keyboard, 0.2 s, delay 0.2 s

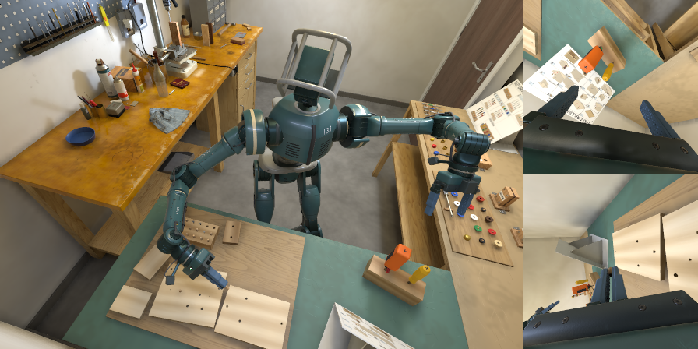R -81 822 285, 78 45 -44, -50 87 0, 6. L 593 623 444, -6 89 -46, 98 13 13, 110. Base. Camera 978, 4 74 67, 100 -5 0

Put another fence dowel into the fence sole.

R> a9 f13 s1 k2 q8 j10 x6
